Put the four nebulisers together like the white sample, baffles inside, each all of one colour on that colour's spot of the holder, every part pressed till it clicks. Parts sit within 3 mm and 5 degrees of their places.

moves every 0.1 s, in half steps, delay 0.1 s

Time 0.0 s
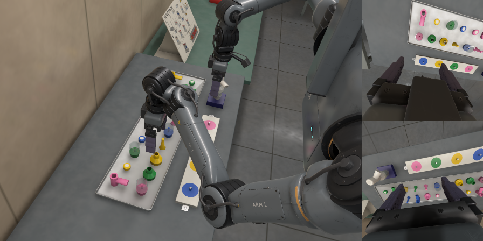C543 R553690502500600500474500403094e617592522 L499687426500600500526500597094e541658353

hold
L491508487499498501500
L476520465498496504500
L465530443500494506500
L457536429498494507500
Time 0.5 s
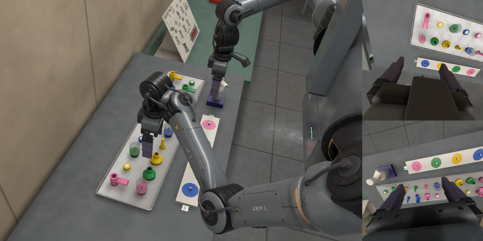C543 R553690502500600500474500403094e617592522 L493692417497600499523502597094e540660348

L454536423497494508500
L457534420495494510500
L457530417495494510500
L459530413495494510500
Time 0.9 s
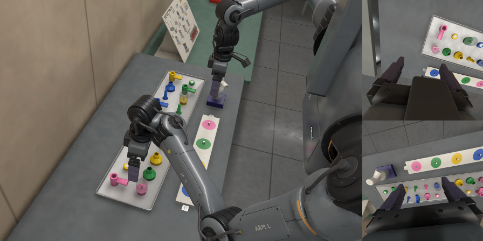C543 R553690502500600500474500403094e617592522 L483699399490599496518506598094e540664335

L459526410494494511500
L461522409492494512500
L463516409492496512500
L466514409492498512500
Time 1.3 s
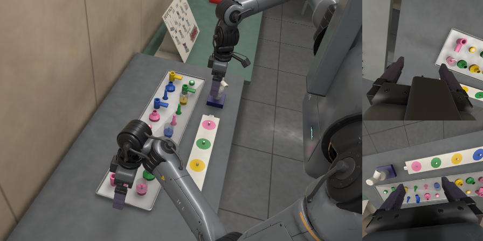C543 R553690502500600500474500403094e617592522 L475703381482598491514512598094e541667320

L468510408492498512500
L468506405491496514500
L468500405491498514500
L471496405491500514500
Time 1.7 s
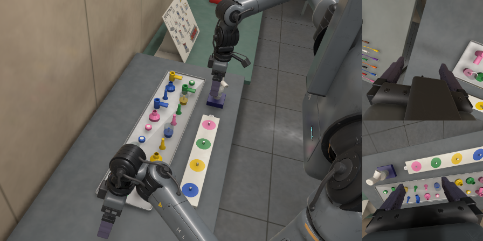C543 R553690502500600500474500403094e617592522 L468704360473595484511519598094e543667306

L472492404489500515500
L474488402488500516500
L476484414489502515500
L482482433491502511500
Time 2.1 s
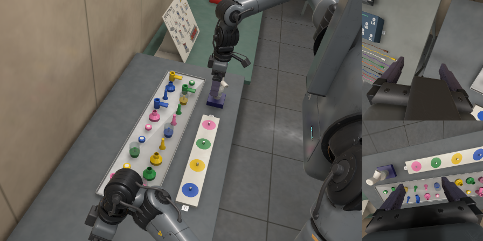C543 R553690502500600500474500403094e617592522 L462702340462590477509528596094e546664291

L489488458493502507500
hold
L499500499
hold
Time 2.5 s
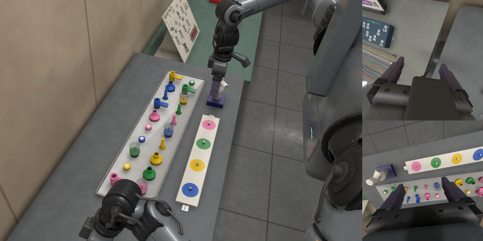C543 R553690502500600500474500403094e617592522 L461700335459588475509531595094e546663287

hold
B503498500
B512492500
B524483500
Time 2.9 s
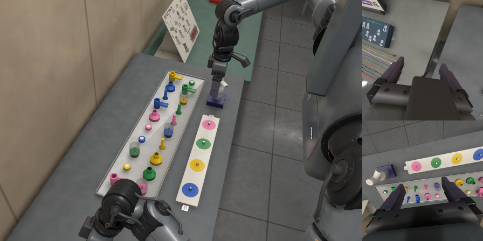C543 R552690503500600500474500403094e615592524 L460700336459588475509531595094e545663289

B535475500
B543470499
B547467499
B548466499
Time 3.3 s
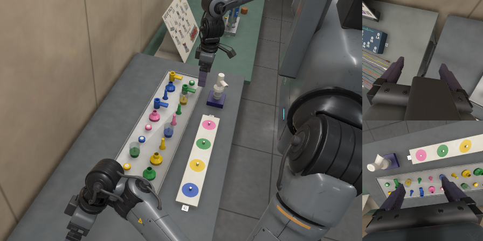C543 R536690523500600500474500403094e602592540 L443700356459588475509531595094e531663306

B547467500
B542470500
B535476500
B525483499
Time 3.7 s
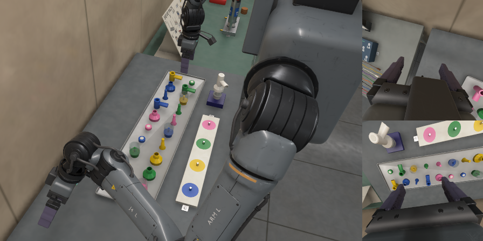C543 R523690538500600500474500404094e587592558 L430700372459588475509531595094e516663324

B513491500
hold
hold
hold
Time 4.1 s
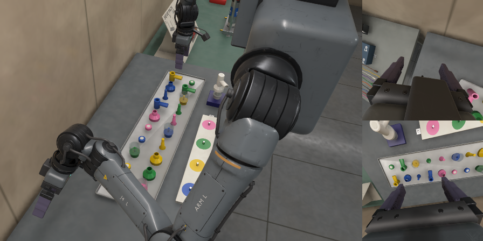C543 R521690541500600500474500403094e584592561 L428700374459588475509531595094e513663327

hold
hold
hold
hold
R497500500500498500500
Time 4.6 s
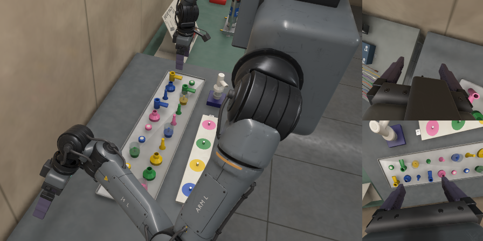C543 R521690541500600500474500404094e584592561 L428700374459588475509531595094e513663327

R494502497500490500500
R486502494500482500500
R479504489501472499500
R472506485501462499500
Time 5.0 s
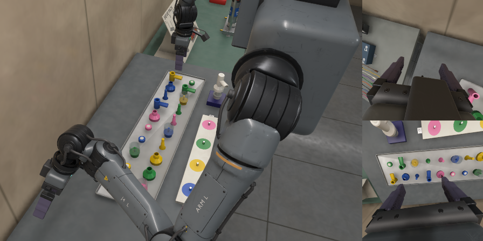C543 R517691539501600501491501400094e580592561 L428700374459588475509531595094e513663327

R466508480501454499500
R459510475501444499500
R453510470501436499500
R451512461501430499500
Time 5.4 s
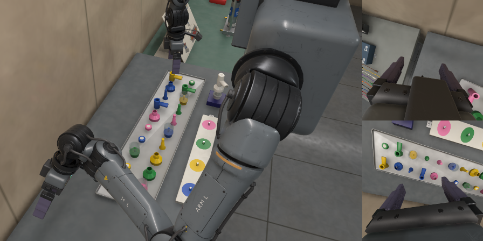C543 R509692534501600502529501404094e568592561 L428700374459588475509531595094e513663327

R448514455500426497500
R446516449500420497500
R445518442500414497500e413500476
R446520432500412497500e409500469
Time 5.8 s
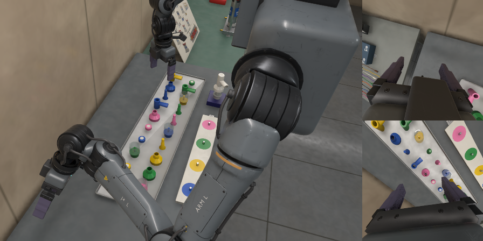C543 R496697521502600503584500445094e550593557 L428700374459588475509531595094e513662327

R447518427499410499500
R453520421499408499500
R456520416499410499500
R459520413499412499500
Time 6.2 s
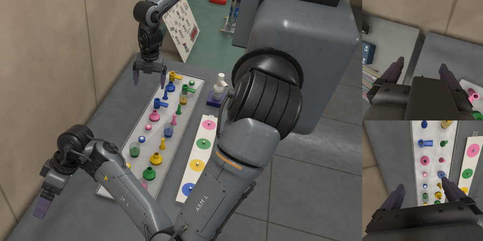C543 R486701506501600503600498503094e531594548 L428700374459588475509531595094e513662327

R464520413499414499500
R473520414497418500500
R477518415497424500500
R481514420497428500500
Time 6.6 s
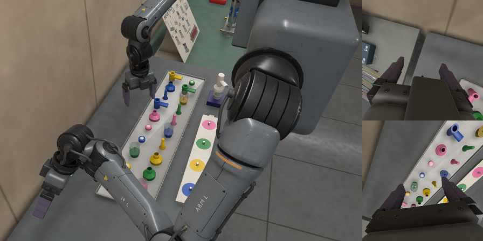C543 R480705487501600503579498561094e516597536 L428700374459588475509531595094e513662327

R485512424497436500500
R492512432497444500500e465514456
R494510440497452500500e472516460
R495508453497462500500
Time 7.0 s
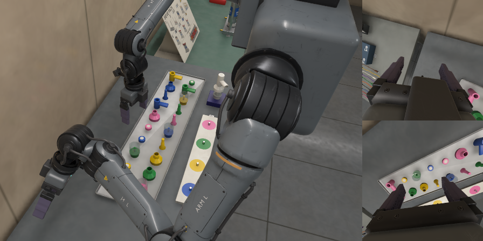C543 R477708470500600501542499591094e508600526 L428700374459588475509531595094e513663327

R496506463499472501500
R500504476500480500500
R501502489500490500500
hold
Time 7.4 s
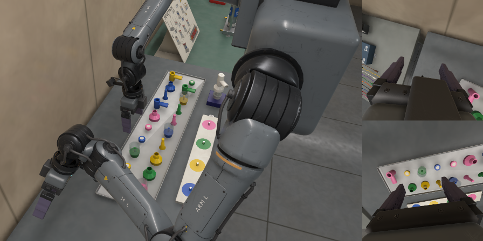C543 R477708466500600500530500595094e505600521 L428700374459588475509531595094e513663327

R500500500
hold
hold
R501528499500500500472
R503558497
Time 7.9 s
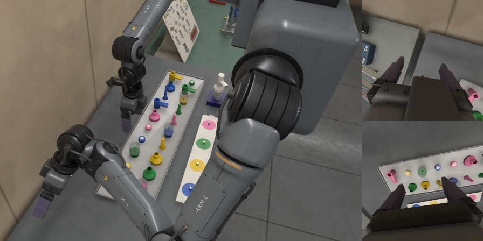C543 R477711466500600500530500595094e505602521 L428700374459588475509531595094e513663327

R506580495
R504588496
R506582497
R504566499
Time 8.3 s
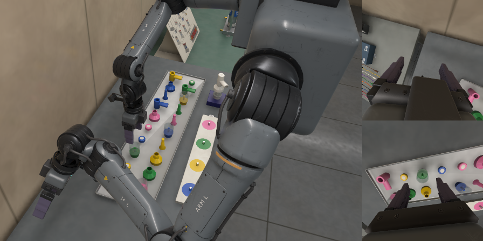C543 R478729465500600500530500595066e505614516 L428700374459588475509531595094e513663327

R501544499
R501528499
R501514499
hold
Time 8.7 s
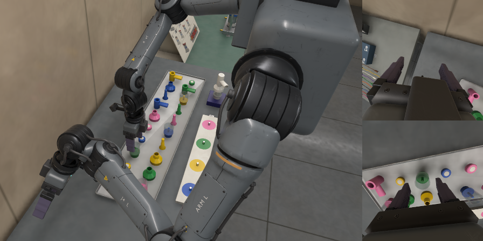C543 R478736465500600500530500595066e506618514 L428700374459588475509531595094e513663327

hold
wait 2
R500524500500500500460
R499548499500500500460
R501542499500498500460
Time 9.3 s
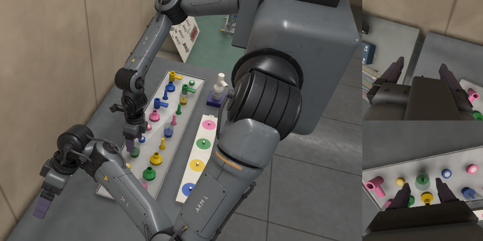C543 R478740465500600500530500595066e506622512 L428700374459588475509531595094e513663327

R500522500
R499508501500500500460
R500502500500500500460
R500500500500500500490
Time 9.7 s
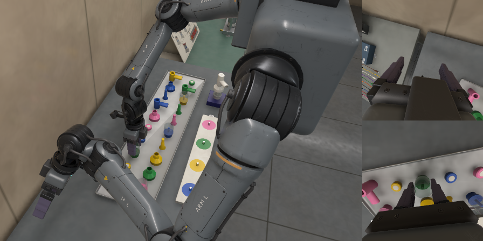C543 R478744464500600500530500596041e506623510 L428700374459588475509531595094e513663327

R500500500500500500490
R500500500500500500490
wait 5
R504472502
R514446503e497460530
R532432511
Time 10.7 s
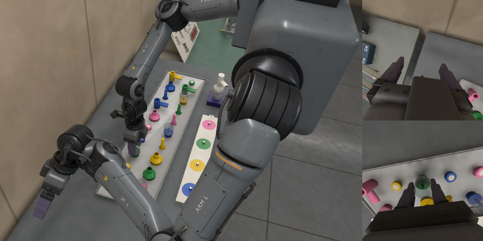C543 R479738465500600500530500596041e506619514 L428700374459588475509531595094e513663327

R557434515
R577452519500498500500
R588472522
R595490524
